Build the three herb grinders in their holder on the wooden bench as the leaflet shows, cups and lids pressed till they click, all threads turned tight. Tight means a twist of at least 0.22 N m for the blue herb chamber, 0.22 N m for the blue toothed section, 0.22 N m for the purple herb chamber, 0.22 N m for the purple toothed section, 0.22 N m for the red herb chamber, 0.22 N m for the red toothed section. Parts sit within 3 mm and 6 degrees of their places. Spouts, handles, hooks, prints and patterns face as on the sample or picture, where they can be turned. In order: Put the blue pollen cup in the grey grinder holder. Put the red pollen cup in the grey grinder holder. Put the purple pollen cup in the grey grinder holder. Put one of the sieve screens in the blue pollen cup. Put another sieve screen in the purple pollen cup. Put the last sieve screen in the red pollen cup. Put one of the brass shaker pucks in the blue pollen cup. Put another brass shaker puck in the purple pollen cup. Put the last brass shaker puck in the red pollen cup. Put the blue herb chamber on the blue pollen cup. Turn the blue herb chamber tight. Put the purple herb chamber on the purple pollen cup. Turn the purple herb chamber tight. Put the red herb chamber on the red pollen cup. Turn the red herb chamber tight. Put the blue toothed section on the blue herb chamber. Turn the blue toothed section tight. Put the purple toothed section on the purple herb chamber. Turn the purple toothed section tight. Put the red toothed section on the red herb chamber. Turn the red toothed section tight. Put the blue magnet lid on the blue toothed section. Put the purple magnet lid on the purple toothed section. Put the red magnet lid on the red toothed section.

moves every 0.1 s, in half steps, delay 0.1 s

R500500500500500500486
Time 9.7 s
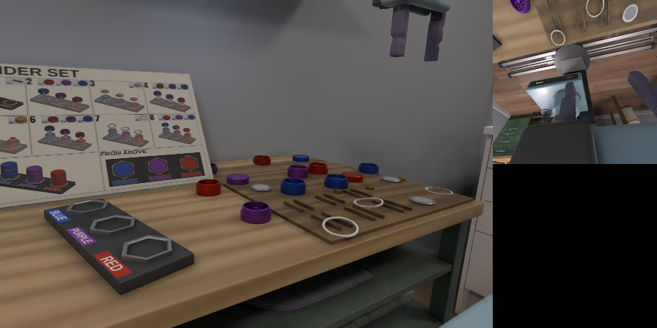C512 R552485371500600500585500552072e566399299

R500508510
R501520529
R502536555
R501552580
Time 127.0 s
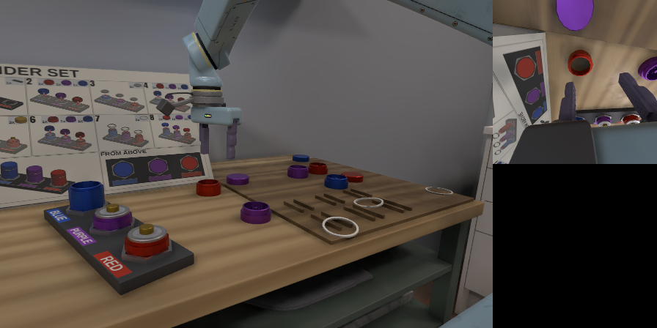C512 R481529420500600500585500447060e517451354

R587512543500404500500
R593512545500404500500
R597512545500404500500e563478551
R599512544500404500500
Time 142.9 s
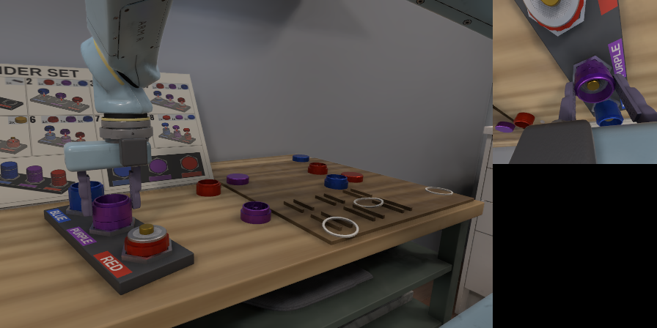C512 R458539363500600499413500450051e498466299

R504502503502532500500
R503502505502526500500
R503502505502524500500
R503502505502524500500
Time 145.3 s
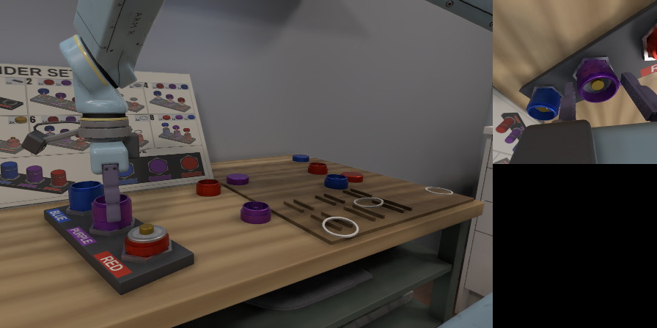C512 R449540367500600500553500415062e501459313

R482500478500388500500
R487498473500386500500
R494500470498386500500
R500498469498384500500
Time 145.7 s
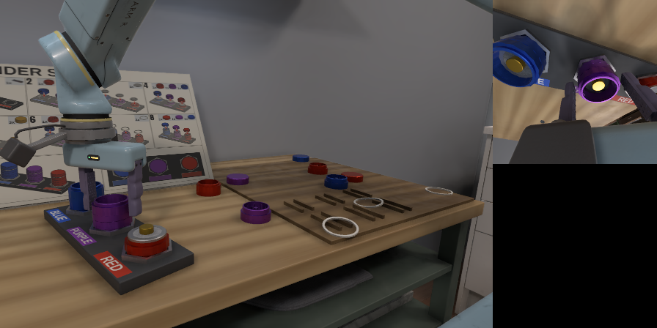C512 R445540362500600500599500485062e503455318

R506500471500386500500
R512500472500386500500
R517500477500386500500e521470516
R522500482500390500500e521470518
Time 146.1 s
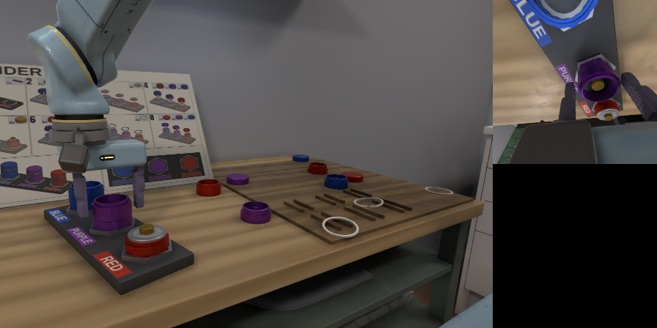C512 R447540356500600500575500566062e507448322

R523498488500406500500e520474522
R519498496500426502500e518480522
R512500502500458500500
R506500503500486500460
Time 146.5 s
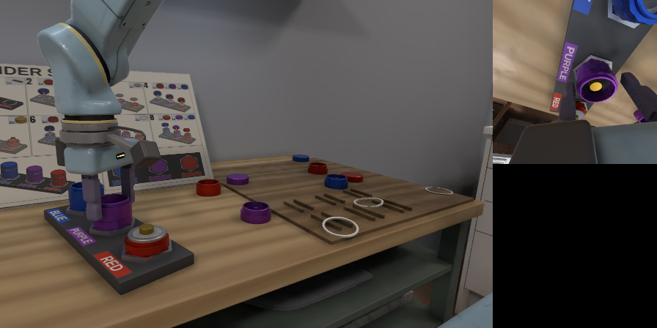C512 R451540354500600500521500598062e512443327

R502500502500500500460
R500500502500502500460
R500500502500500500460
R500500502500500500490
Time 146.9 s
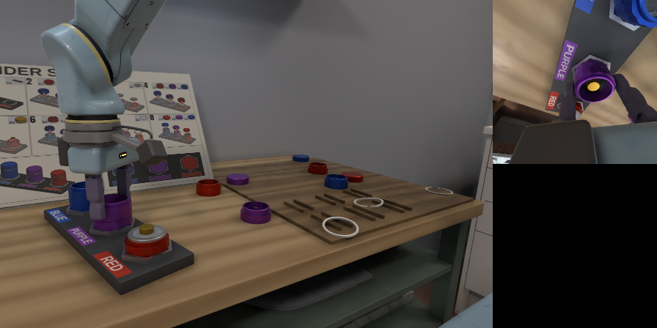C512 R452540355500600500519500598051e512442328

R500500500500500500490
R498500500500500500490
hold
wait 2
R493500503500526500500
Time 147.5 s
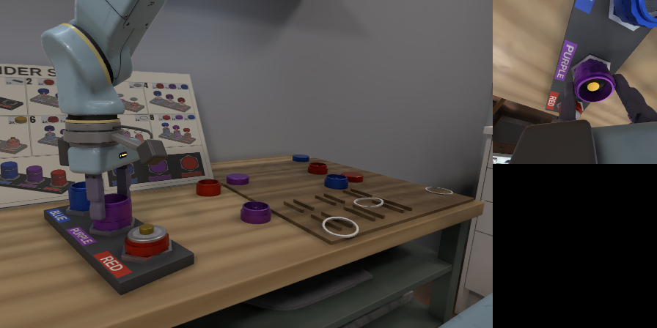C512 R452540355500600500519500598051e512442328

R489500504500554500500
R484500509500580500500
R483500515500598500500
R482502519500608498500
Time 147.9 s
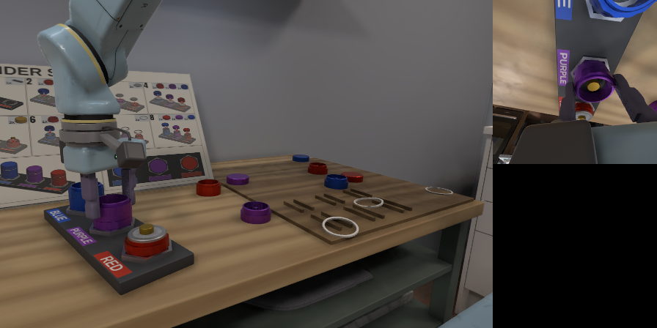C512 R450539355500600500552500585051e510445325

R488502522500610498500
R493502525500610500500
R497502528500610498500
R503502527500608498500
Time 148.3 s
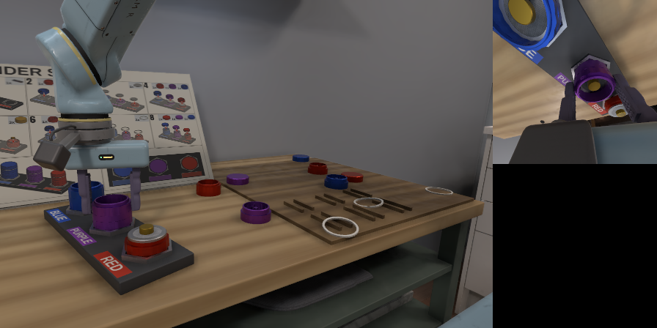C512 R447539359500600500598501519051e506450320

R507502526500608498500e482528476
R512502525500610498500
R516502521500606498500
R517502518500590498500
